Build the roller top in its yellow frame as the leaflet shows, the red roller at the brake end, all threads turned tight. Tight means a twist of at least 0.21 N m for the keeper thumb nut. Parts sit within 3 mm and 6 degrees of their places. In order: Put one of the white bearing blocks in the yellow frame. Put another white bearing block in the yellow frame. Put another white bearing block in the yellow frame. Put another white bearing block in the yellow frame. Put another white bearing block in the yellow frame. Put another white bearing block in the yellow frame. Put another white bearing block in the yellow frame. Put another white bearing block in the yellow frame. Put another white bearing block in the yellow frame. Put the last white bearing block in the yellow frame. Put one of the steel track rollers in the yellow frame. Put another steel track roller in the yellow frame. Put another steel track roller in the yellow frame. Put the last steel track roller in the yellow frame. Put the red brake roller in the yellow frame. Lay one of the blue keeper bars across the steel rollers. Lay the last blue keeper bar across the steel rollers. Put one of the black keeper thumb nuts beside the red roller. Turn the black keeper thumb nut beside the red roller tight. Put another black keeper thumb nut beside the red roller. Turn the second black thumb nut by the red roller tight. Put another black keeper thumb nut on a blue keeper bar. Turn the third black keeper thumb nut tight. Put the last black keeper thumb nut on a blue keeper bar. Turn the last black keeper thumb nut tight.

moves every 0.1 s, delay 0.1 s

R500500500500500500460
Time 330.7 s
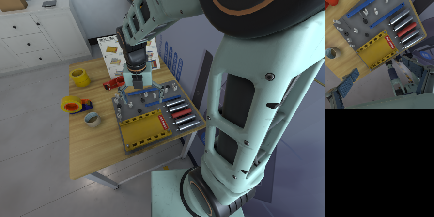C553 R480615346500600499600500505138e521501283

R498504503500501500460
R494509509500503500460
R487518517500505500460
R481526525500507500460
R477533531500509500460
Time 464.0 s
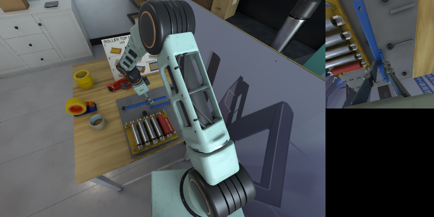C553 R482655378530594513464499593019e502529321

R497500457
R498502468499499499500
R499506483
R499509493
hold
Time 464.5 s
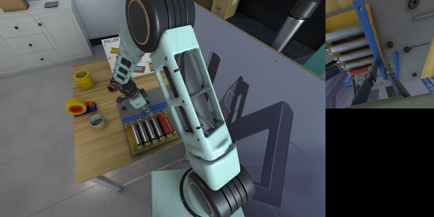C553 R481658363532594513462500592019e500525315

hold
hold
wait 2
R500501500
R500503501
R501504501
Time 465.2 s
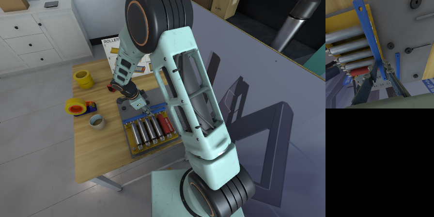C553 R481658363532594513462500592019e499525316

R501505500
R500505499
R500505500
R500505500
R500506500
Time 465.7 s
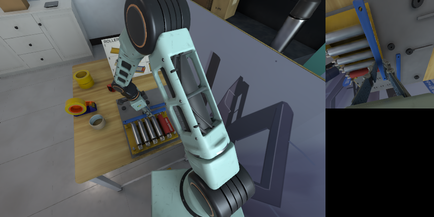C553 R481661364532594512462501593019e498527317

R499506500
R500505500
R500505500
R500505499
R500504499
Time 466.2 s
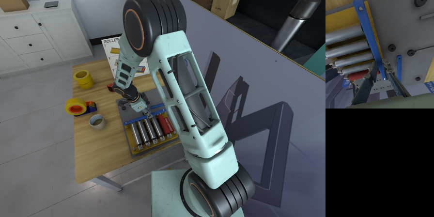C553 R481664364532594513462500592019e497529318

R500502500
hold
hold
R500500500500500501510
hold
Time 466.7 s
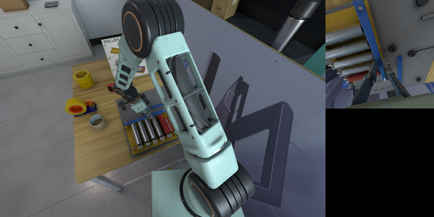C553 R481665364532594513462500593019e497529318

hold
R500500500500500500500
R500495500
R501487501
R508482509500500500505
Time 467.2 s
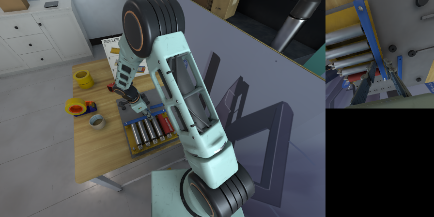C553 R481663363532594513462500593029e498527317

R520485521
R531490532500501500500
R539496539500502500500
R543499544
R544501545500501499500
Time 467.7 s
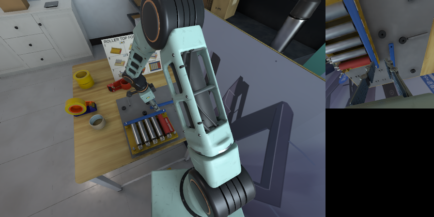C553 R496657379532594512464500593034e509527323

R542502542501501499500
R538503538501501500500
R530508530
R517517518
R506520508
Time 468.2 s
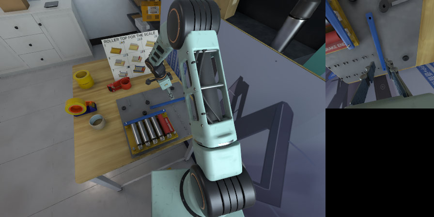C553 R515659397532594511465501594034e517533331

R502517502
R500511500
hold
hold
hold
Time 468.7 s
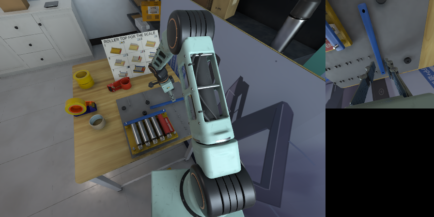C553 R517667400532594512465501594034e517538335

R499509498501502500500
R498518497
R499519498
R500514500500500500477
R500508500
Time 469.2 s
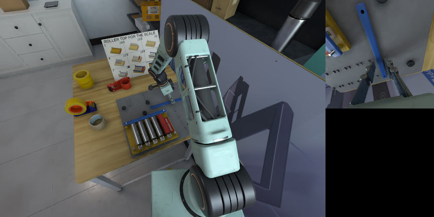C553 R517673399533594512467500594034e515542337

hold
hold
hold
hold
R500498500
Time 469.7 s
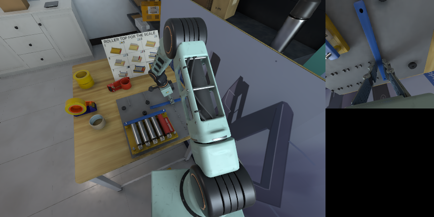C553 R517675399533594512467500594019e515543337

R500490500
R500478499
R499464497
R498458491
R493468474
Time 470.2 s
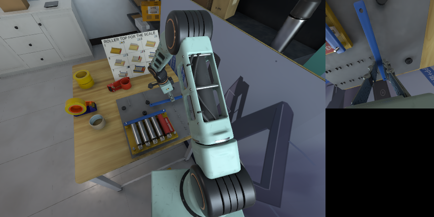C553 R516663398532594512467499594019e517533331

R488483455
R484493445500499499500
R483497441499498499500
R484499439
R484499438
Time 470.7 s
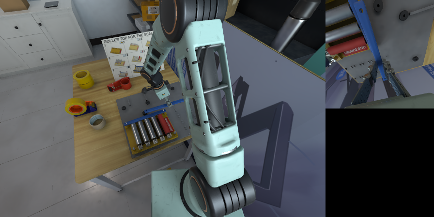C553 R509656372533593514465499594019e511519315

R483499439499499500500
R483499440
R484499441498499500500
R486500446
R488501456
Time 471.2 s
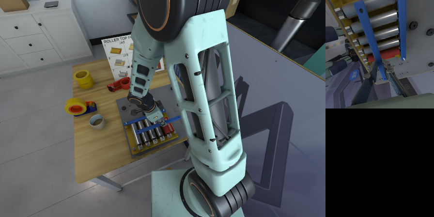C553 R500655339532594514463499593019e506511300

R490502466499499500500
R494506480
R498509492
R500507498
hold
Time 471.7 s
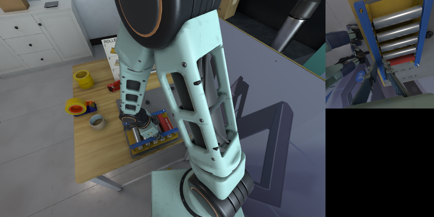C553 R496657326533594514462499592019e503511297

hold
hold
hold
R499501500500500501500
R499503501499500502500
R499504501
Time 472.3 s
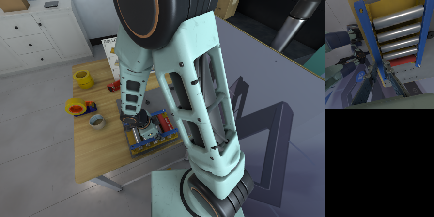C553 R496658327531594514462499592019e502512298

R499505501
R500505500
R500505500
R500505500
R500505500
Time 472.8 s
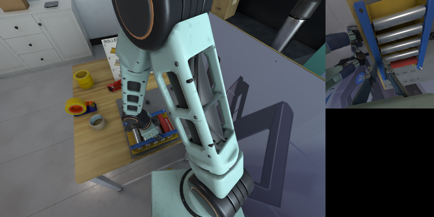C553 R496661327531594513462500592019e500514300

R500505500
R500505500
R500505500
R500506500
R500504500
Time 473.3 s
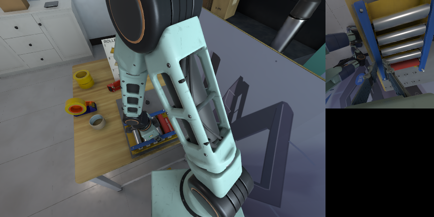C553 R496664327531594513462500592019e498516301

hold
hold
R500501499499500501510
hold
R500500500500500500500
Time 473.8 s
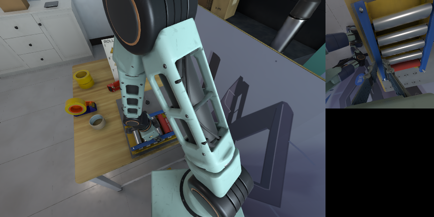C553 R496665327531594513462500592022e498516302

R500500500
R499496501500500500507
R498488503
R493486515499498503500
R484492533497496506500
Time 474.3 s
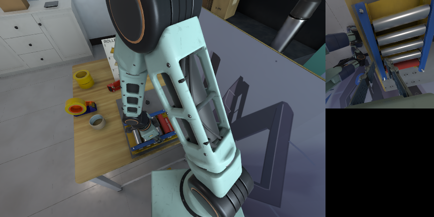C553 R496663327531594513462500592036e500515300

R477497547496495508500
R474500553495495509500
R473500554495494510500
R472501556495494510500
R473501554496494510500
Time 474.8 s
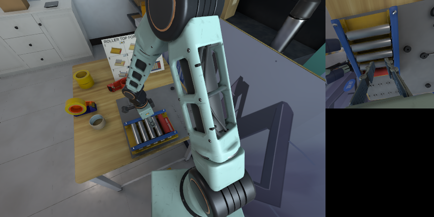C553 R482660354514599506452502588036e512522318

R475502551497494510500
R480506540497495508500
R488514525498497505500
R494518512500499503500
R497516504
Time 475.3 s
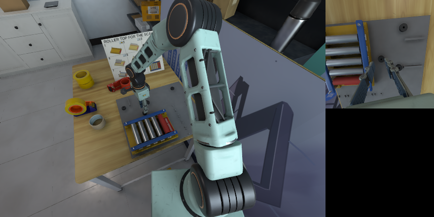C553 R472665375501600499445501584036e518535332

R499510500
R500505499
hold
hold
hold
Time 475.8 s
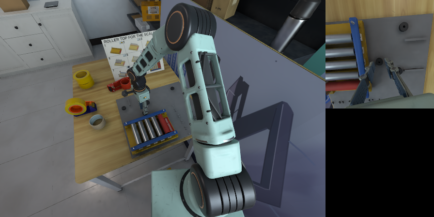C553 R472668375500600500445500584036e517536333

R503507501
R506514501
R505515501
R502511500500500499487
R500507499
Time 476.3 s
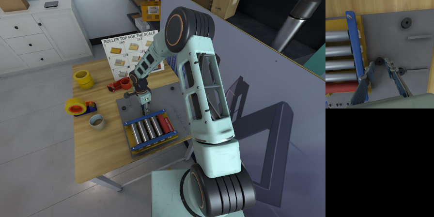C553 R474673376500600500445500584036e517538335

R500503500500500500500
hold
R500500500
R500500500500500500495
R500498500
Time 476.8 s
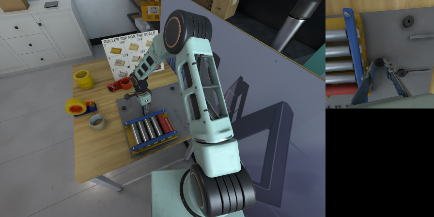C553 R474675376501600500445501584027e516540335

R500490500
R500480500
R502467500500498500500
R506459500500495500500
R523466499500483500500
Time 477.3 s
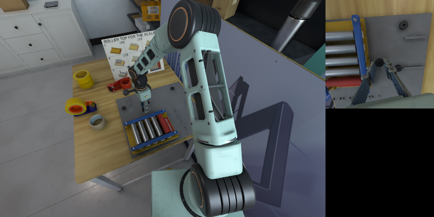C553 R475661376500600501442500582027e520531330

R539480497500471500500
R548491497500465500500
R549496497499464499500
R541499497499469499500
R531502498500476500500
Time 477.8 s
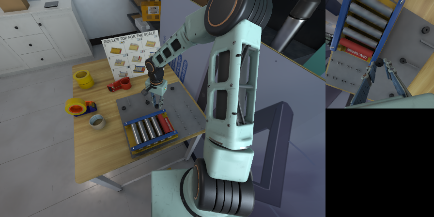C553 R498655374500600500406500535027e540525326

R517506499500486500500
R507508500
R501506500500499499500
hold
hold
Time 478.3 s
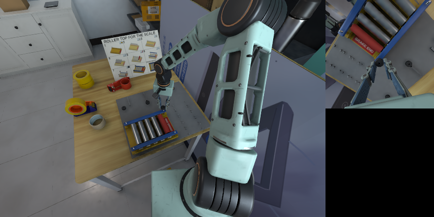C553 R503658374501600500403501522027e544527326

R500500500
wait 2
R501501499
R502502499
R503503499
R503504499
R501505499
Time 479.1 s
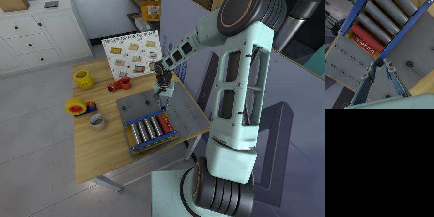C553 R504659373501600500403501522027e544527326

R500505500
R500505500
R500505500
R500505500
hold
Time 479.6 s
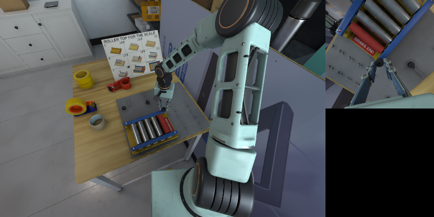C553 R504662373501600501403500522027e544528328

hold
R502501499499525500500
R503501499499550500500
R503501498499559500500
R503501498499559499500
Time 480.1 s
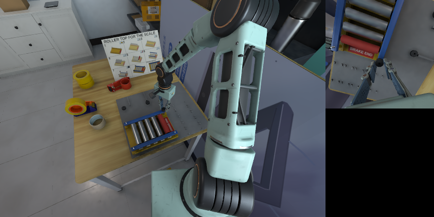C553 R505662373500600500424500564027e541527327

R503501497499560499500
R504501497499560499500
R503501497499559499500
R503501497499559499500
R503501497499559499500
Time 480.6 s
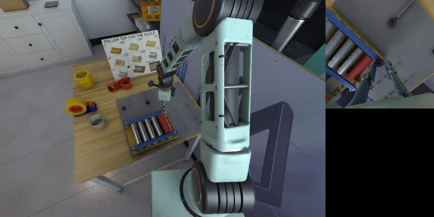C553 R504662372499600500535500594027e527523323

R503501497499560499500
R503501497499560499500
R503501497499559499500
R503501498499559499500
R503501499499559499500
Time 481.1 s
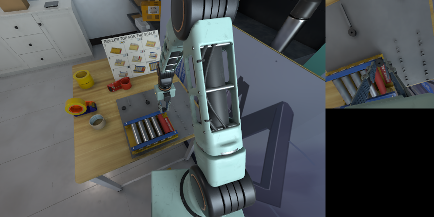C553 R503662371499600501600501509027e516522319

R503501499499560499500
R503501500500560499500
R504501500500559499500
R505501501500559499500
R505501501500560499500
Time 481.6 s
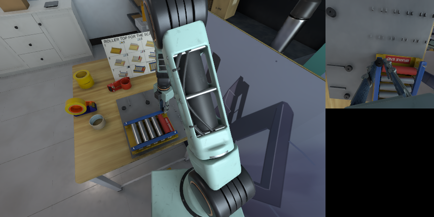C553 R502662372499600500551501414027e504523316

R506501501500560499500
R506501501500560499500
R506501502500559499500
R506501502500560498500
R507501503500556498510
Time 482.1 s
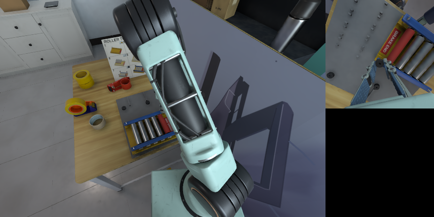C553 R502662372499600499445499416027e492528314

R507501502501538498500
R506501502501513498500
R503500499500481498500
R504499498500454499500
R504499498500442500500
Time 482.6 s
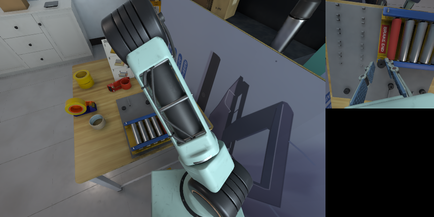C553 R504662372500600500445500416037e492528314

R501500499499440500500
R498500499499440499500
R498500500500441500500
R499500500500441500500
R499500501499441500500
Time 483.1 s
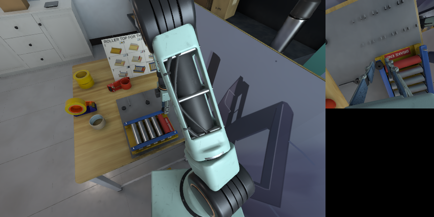C553 R504662372500600501552500414037e504524317

R499500500499441500500
R499500500499442501500
R499500499499442500500
R500500499500442500500
R499500499500442501500e518499504
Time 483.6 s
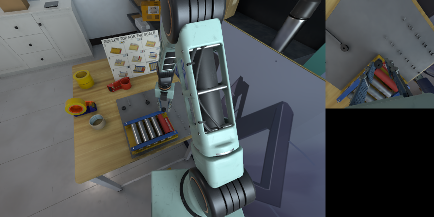C553 R504662372500600500600500510037e516522320

R499500500500442501500
R499500500500441500500
R500500500500441500500
R499500500500442500500
R499500500500442500500
